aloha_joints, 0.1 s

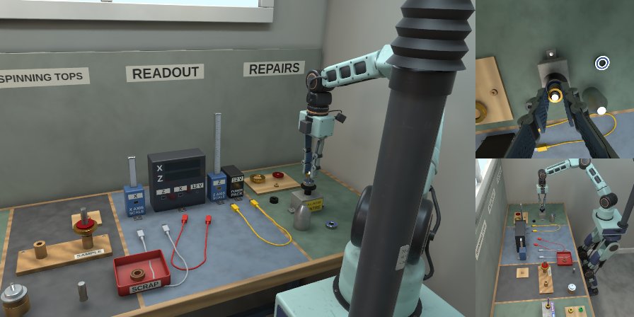R joints 56 49 54 82 139 -70 88, 552 -219 142, 0 0 -100, -99 -10 0, 23. Torso joints 403. Base. Camera -348 456 621, 84 -39 -38, -41 -91 3
[0.970, 0.851, 0.950, 1.439, 2.428, -1.214, 1.535, 0.16, 0.403, 0.000, 0.000, 0.000]

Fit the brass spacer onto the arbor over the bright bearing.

[0.968, 0.863, 0.942, 1.450, 2.419, -1.195, 1.540, 0.09, 0.403, 0.000, 0.000, 0.000]
